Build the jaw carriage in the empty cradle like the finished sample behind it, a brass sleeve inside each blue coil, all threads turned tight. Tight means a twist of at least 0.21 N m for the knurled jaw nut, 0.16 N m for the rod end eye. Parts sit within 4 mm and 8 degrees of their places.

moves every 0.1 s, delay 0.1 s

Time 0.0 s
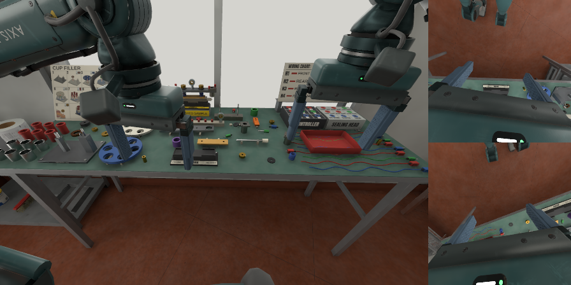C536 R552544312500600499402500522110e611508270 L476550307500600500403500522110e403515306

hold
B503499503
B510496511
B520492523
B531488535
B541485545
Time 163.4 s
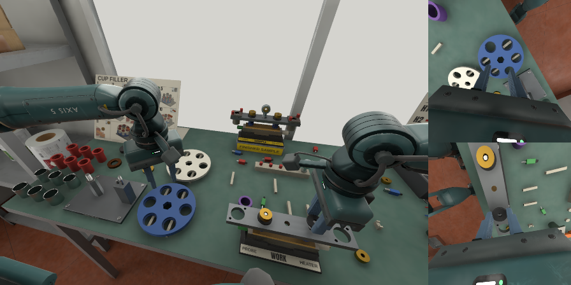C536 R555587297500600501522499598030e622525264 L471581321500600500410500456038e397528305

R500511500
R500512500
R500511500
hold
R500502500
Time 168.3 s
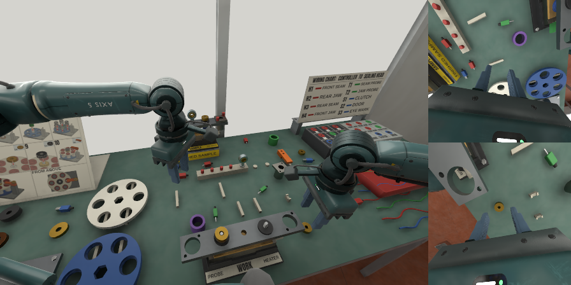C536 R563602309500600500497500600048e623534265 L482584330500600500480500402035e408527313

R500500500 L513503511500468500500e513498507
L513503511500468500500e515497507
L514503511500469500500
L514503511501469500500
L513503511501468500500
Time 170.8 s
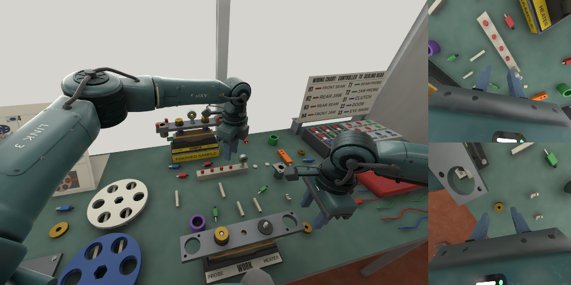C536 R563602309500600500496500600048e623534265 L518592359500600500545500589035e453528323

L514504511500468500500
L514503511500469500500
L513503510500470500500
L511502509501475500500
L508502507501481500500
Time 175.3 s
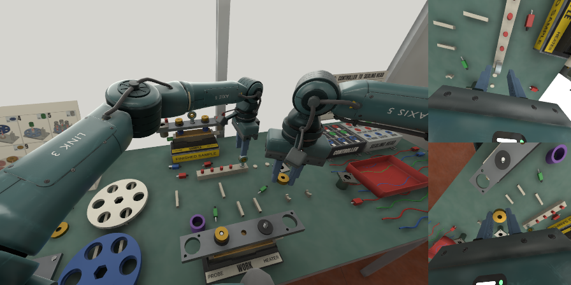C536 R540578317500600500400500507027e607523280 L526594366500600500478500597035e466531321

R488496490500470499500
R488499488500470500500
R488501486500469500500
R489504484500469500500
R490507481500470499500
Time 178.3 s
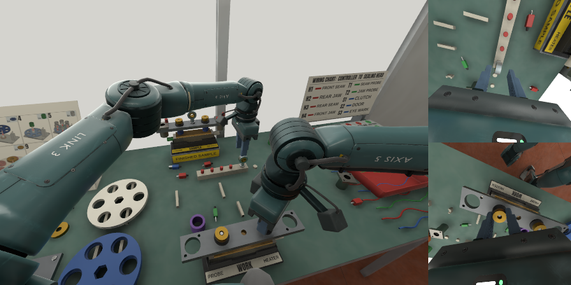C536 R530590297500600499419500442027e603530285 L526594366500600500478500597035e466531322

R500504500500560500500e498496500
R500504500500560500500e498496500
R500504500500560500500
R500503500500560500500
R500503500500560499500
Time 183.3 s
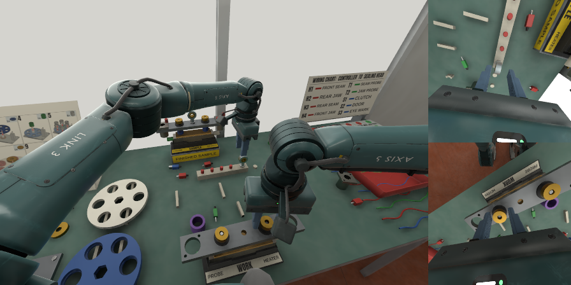C536 R530590297500600499402500482037e603530284 L526594366500600500478500597035e466531322

R500500500499440500500
R500500500499440500500
R500500500500447500463
R500500500500488500500
R500500500500533500500e501494499
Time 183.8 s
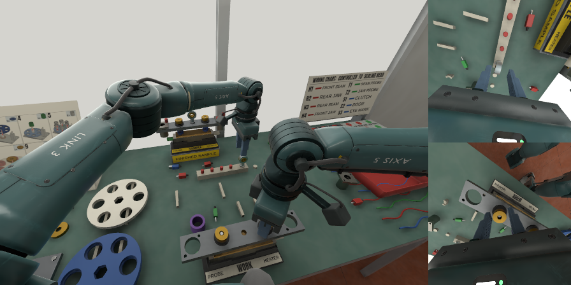C536 R530590297501600499446499416028e603532285 L526594366500600500478500597035e466531322

R500500500500556500500
R500500500500560500500
R500500500500560500500
R500500500500560499500
R500500500500561499500e498493500
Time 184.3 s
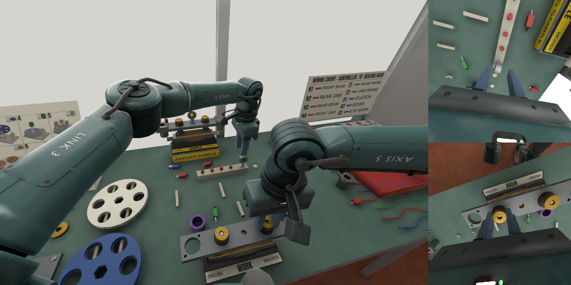C536 R530590297500600498401500517027e603529284 L526594366500600500478500597035e466531322

R500500500500561499500
R500500500500561499500
R500500500500561499500
R500500500500560499500
R500500500500560499500e498492500
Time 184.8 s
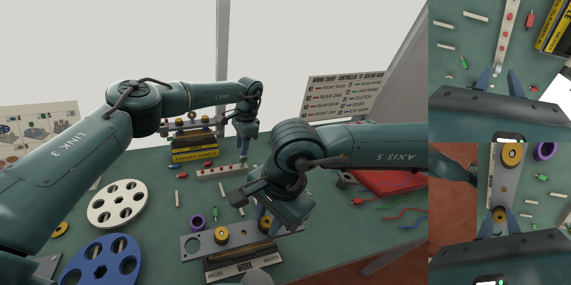C536 R530590297500600499471501596027e603527284 L526594366500600500478500597035e466531322

R500500500500561499500
R500500500500560499500
R500500500500560500500
R500500500500561500500e500491498
R500500500500561500500
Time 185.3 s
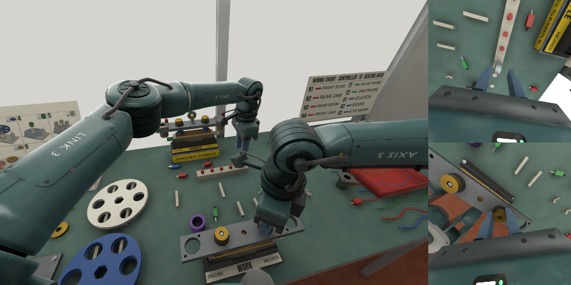C536 R530590297500600498573501569027e603523284 L526594366500600500478500597035e466531322

R500500500500560499500
R500500500500560499500
R500500500500561499500
R500500500501561499500
R500500500500560499500e496489499
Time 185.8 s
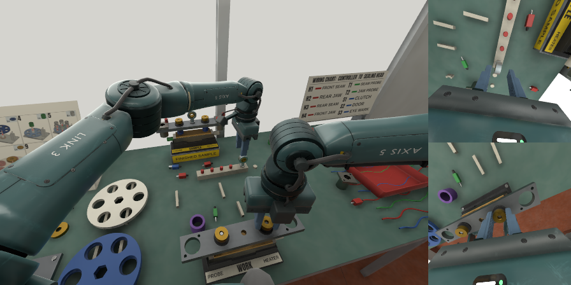C536 R530590297500600499597500477027e602520283 L526594366500600500478500597035e466531322

R500500500500560499500
R500500500500560499500
R500500500500561499500
R500500500500553500510
R500500500500511500500
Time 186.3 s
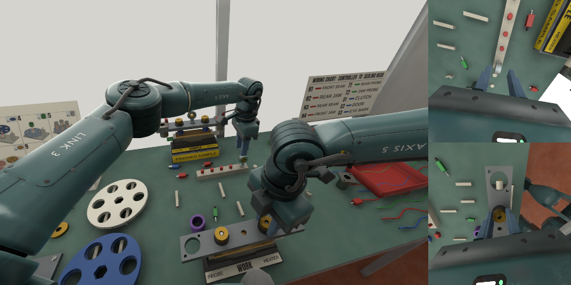C536 R530590297500600499524499403033e601515282 L526594366500600500478500597035e466531322

R500500500499467500500
R500500500499444500500e500507502
R500500500500440500500
R500500500500440500500
R500500500500440500500
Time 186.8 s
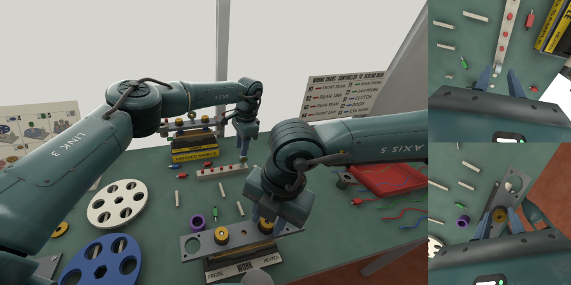C536 R530590297501600498595499468037e602519283 L526594366500600500478500597035e466531322

R500500500500440500500e502505501
R500500500500439501500
R500500500500440500500
R500501500500440500500
R500500500500439500500e502504500
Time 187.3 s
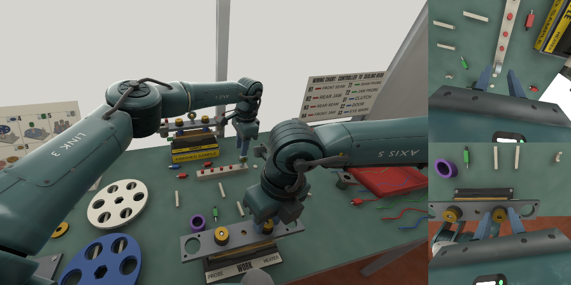C536 R530591297501600499571500570037e602523284 L526594366500600500478500597035e466531322

R501500500499440500500
R500500500499440500500
R500500500500440501500
R500500500500440501500e501505500
R500500500500440500500
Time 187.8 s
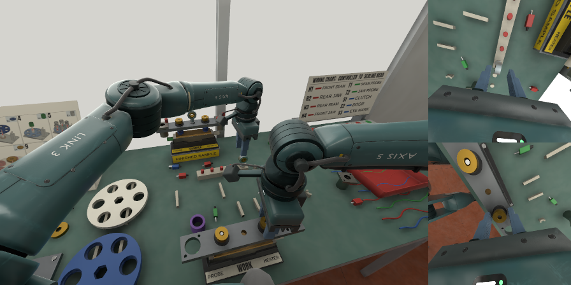C536 R530590297500600499480501598037e603526284 L526594366500600500478500597035e466531322

R500500500500439500500
R500500500499440500500
R500500500499440500500e499503501
R500500500500439500500
R500500500500439501500
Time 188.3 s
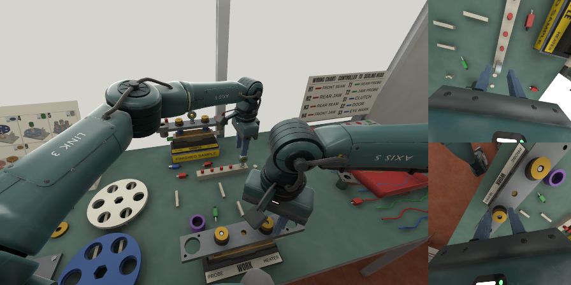C536 R530590297501600499403501526037e603528284 L526594366500600500478500597035e466531322

R500500500499440501500
R500500500500440500500e499503501
R500500500500440500500
R500500500500440500500
R500501500500444500500
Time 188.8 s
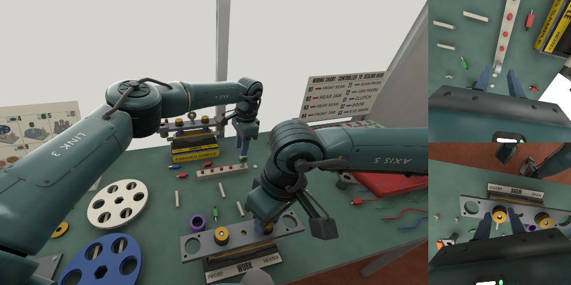C536 R530590297500600499433499426037e604532285 L526594366500600500478500597035e466531322

R500500500500464500500e500500500
R500500499500486500500
R500500500
R500500500
R500500500500505500464
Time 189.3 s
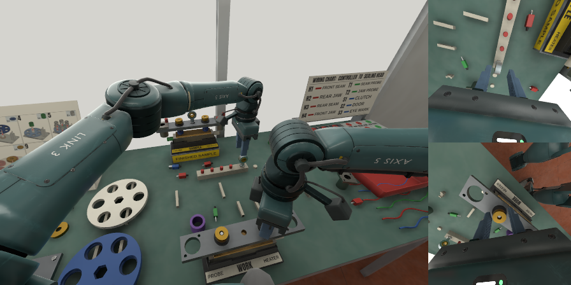C536 R530590297500600499460499408035e604531284 L526594366500600500478500597035e466531322

R500500500500525500500
R500500500500547500500
R500500500500558500500
R500500500500560500500e500493499
R500500500500561499500
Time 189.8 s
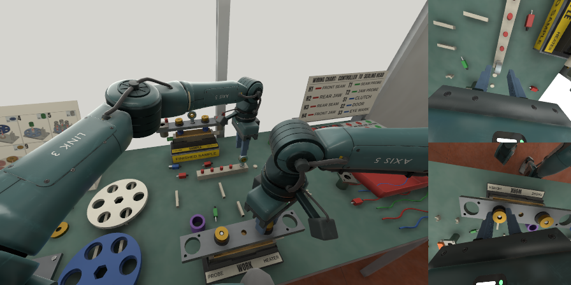C536 R530590297500600499407500463027e604530284 L526594366500600500478500597035e466531322

R500500500500560499500
R500500500500560500500
R500500500500561499500
R500500500500561499500e499493500
R500500500500560499500
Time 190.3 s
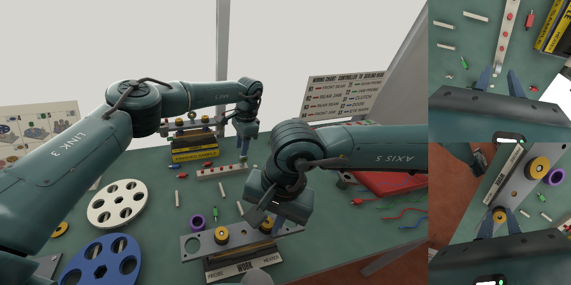C536 R530590297500600499425501566027e603528284 L526594366500600500478500597035e466531322

R500500500500560499500
R500500500500561499500
R500500500500561499500e497492500
R500500500500561499500
R500500500500560499500
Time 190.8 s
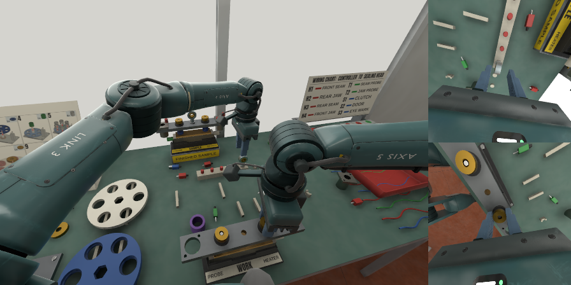C536 R530590297500600499526501597027e603525284 L526594366500600500478500597035e466531322

R500500500500560500500
R500500500500560500500e498492499
R500500500500560500500
R500500500500561499500
R500500500500561499500
